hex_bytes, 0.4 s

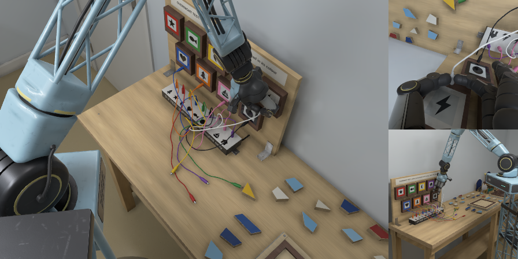R 218 911 759, 41 91 2, -69 30 66, 4, tips 0 -16 158, 30 95 175, 0 11 161, -30 95 176. Base. Camera 1156, 0 80 60, 100 0 0

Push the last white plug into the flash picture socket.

823806808800800800FFF800800800800800800800800800800800800800800800
